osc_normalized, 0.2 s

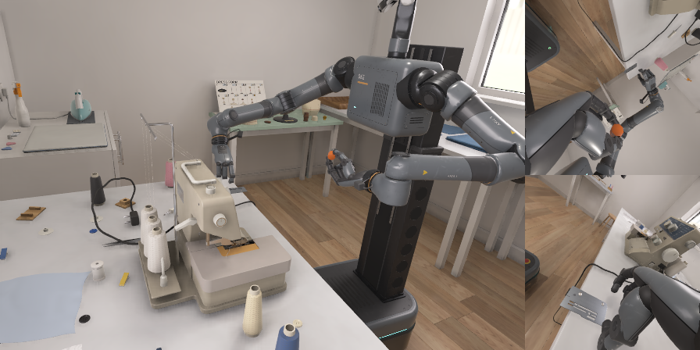R 598 -176 788, 0 1 -100, 12 99 1, 32, tips 18 13 110, 27 79 111, 6 44 75, -13 40 66. L 362 165 986, 15 -82 55, 0 56 83, 6, tips 17 -31 123, 25 -62 124, 6 -45 64, -14 -43 56. Base. Camera 937 974 1312, -36 -85 -38, -93 37 6

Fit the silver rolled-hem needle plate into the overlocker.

[0.000, 0.000, 0.000, 0.000, 0.000, 0.000, 0.33, 0.000, 0.000, 0.000, 0.000, 0.000, 0.000, 0.000, 0.000, 0.000, 0.000, 0.000, 0.000, 0.000, 0.000, 0.000, 0.000, 0.000, 0.000, 1.00, 0.000, 0.000, 0.000, 0.000, 0.000, 0.000, 0.000, 0.000, 0.000, 0.000, 0.000, 0.000, 0.000, 0.000, 0.000]
